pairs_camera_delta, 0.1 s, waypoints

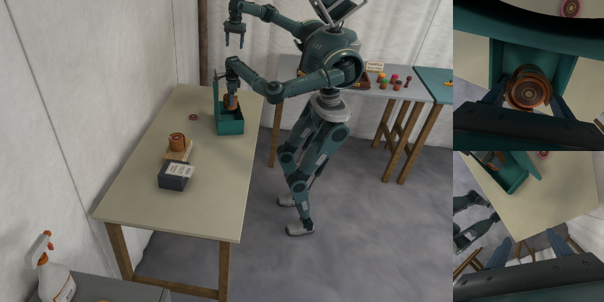R 44 -592 1796, -3 79 61, -92 -26 29, 72. L 22 -275 1725, -5 78 62, -9 -62 78, 77. Base. Camera 1011, 3 -78 -62

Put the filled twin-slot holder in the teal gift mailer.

R: position x=+0 y=+0 z=-1 rotation rx=-0.1 ry=-0.1 rz=+0.1 | L: position x=-4 y=-7 z=+7 rotation rx=+0.3 ry=-0.6 rz=-0.5 grip=-5 | base forward=+0 left=+0 turn_left=+0.0
